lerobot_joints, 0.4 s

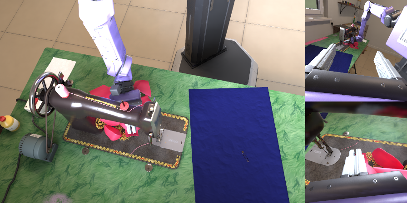R joints 152 72 -59 108 141 -74 18, 297 -611 30, 84 -31 -45, -35 -94 0, 4. L joints 118 33 39 91 58 -88 85, 464 35 330, -39 -92 -7, -92 39 2, 94. Torso joints 756. Camera 604 -628 839, -40 14 -91, 49 87 -9
{"right_j1.pos": 151.6, "right_j2.pos": 72.2, "right_j3.pos": -59.2, "right_j4.pos": 107.5, "right_j5.pos": 141.3, "right_j6.pos": -74.4, "right_j7.pos": 18.1, "right_grip.pos": 4, "left_j1.pos": 118.3, "left_j2.pos": 33.2, "left_j3.pos": 39.0, "left_j4.pos": 91.1, "left_j5.pos": 58.1, "left_j6.pos": -88.2, "left_j7.pos": 85.0, "left_grip.pos": 100, "t1.pos": 755.7}

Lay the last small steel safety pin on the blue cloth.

{"right_j1.pos": 151.5, "right_j2.pos": 72.1, "right_j3.pos": -59.5, "right_j4.pos": 107.4, "right_j5.pos": 141.1, "right_j6.pos": -74.6, "right_j7.pos": 18.7, "right_grip.pos": 7, "left_j1.pos": 118.3, "left_j2.pos": 33.2, "left_j3.pos": 39.0, "left_j4.pos": 91.1, "left_j5.pos": 58.1, "left_j6.pos": -88.2, "left_j7.pos": 85.0, "left_grip.pos": 100, "t1.pos": 755.7}
